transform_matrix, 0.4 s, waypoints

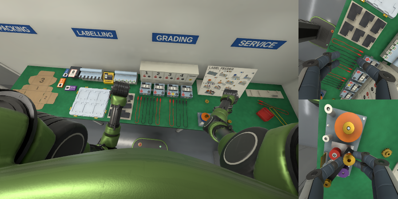R 430 -541 111, -1 0 -100, 95 31 0, 19, tips 0 -18 145, 12 19 146, -12 17 146. L 423 199 310, 0 0 -100, 93 37 0, 38, tips 0 28 145, 12 -27 147, -12 -27 147. Base. Camera 94 4 1010, 42 4 -91, 10 -100 0
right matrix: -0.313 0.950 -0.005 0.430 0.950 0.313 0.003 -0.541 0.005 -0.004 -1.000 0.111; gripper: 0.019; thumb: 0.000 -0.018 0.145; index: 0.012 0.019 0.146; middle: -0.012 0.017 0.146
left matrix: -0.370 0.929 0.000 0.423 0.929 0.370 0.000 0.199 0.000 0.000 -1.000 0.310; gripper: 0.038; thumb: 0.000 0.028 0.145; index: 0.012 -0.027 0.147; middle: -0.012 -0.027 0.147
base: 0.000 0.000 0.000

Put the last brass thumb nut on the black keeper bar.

right matrix: -0.313 0.950 -0.005 0.430 0.950 0.313 0.004 -0.538 0.005 -0.004 -1.000 0.101; gripper: 0.004; thumb: 0.000 -0.007 0.141; index: 0.012 0.007 0.141; middle: -0.012 0.008 0.143
left matrix: -0.371 0.929 -0.005 0.423 0.929 0.371 0.001 0.200 0.003 -0.004 -1.000 0.310
